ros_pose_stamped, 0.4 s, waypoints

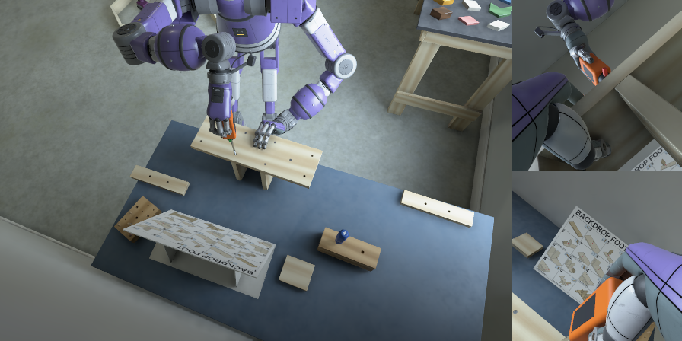R 543 57 376, 1 5 -100, 100 -8 1, 35, tips 3 18 123, 17 66 124, 5 70 125, -15 69 122. L 498 121 171, 96 -27 0, 5 17 -98, 12, tips 16 -34 124, 21 -62 125, 5 -60 125, -12 -57 121. Base. Camera 1041 257 1194, -40 -12 -91, -12 99 -8
right_pose: {position: {x: 0.5425, y: 0.0569, z: 0.3760}, orientation: {x: -0.736, y: -0.677, z: -0.023, w: 0.015}}
right_gripper: {position: 0.0346}
right_thumb: {thumb_x: 0.0033, thumb_y: 0.0184, thumb_z: 0.1227}
right_index: {index_x: 0.0170, index_y: 0.0662, index_z: 0.1241}
right_middle: {middle_x: 0.0053, middle_y: 0.0698, middle_z: 0.1249}
right_ring: {ring_x: -0.0152, ring_y: 0.0695, ring_z: 0.1218}
left_pose: {position: {x: 0.4984, y: 0.1211, z: 0.1713}, orientation: {x: -0.375, y: 0.600, z: -0.524, w: 0.475}}
left_gripper: {position: 0.0120}
left_thumb: {thumb_x: 0.0162, thumb_y: -0.0337, thumb_z: 0.1239}
left_index: {index_x: 0.0210, index_y: -0.0619, index_z: 0.1250}
left_middle: {middle_x: 0.0050, middle_y: -0.0595, middle_z: 0.1250}
left_ring: {ring_x: -0.0118, ring_y: -0.0568, ring_z: 0.1209}
base: {forward: 0.0000, left: 0.0000, turn_left: 0.000}

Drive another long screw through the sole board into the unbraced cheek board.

right_pose: {position: {x: 0.5423, y: 0.0563, z: 0.3588}, orientation: {x: -0.736, y: -0.676, z: -0.023, w: 0.015}}
right_gripper: {position: 0.0198}
right_thumb: {thumb_x: 0.0165, thumb_y: 0.0719, thumb_z: 0.0984}
right_index: {index_x: 0.0201, index_y: 0.0365, index_z: 0.1112}
right_middle: {middle_x: 0.0051, middle_y: 0.0532, middle_z: 0.1182}
right_ring: {ring_x: -0.0128, ring_y: 0.0613, ring_z: 0.1195}
left_pose: {position: {x: 0.4987, y: 0.1218, z: 0.1723}, orientation: {x: -0.388, y: 0.592, z: -0.512, w: 0.487}}
left_gripper: {position: 0.0000}
left_thumb: {thumb_x: 0.0193, thumb_y: -0.0818, thumb_z: 0.0938}
left_index: {index_x: 0.0193, index_y: -0.0315, index_z: 0.1092}
left_middle: {middle_x: 0.0046, middle_y: -0.0430, middle_z: 0.1163}
left_ring: {ring_x: -0.0110, ring_y: -0.0490, ring_z: 0.1172}
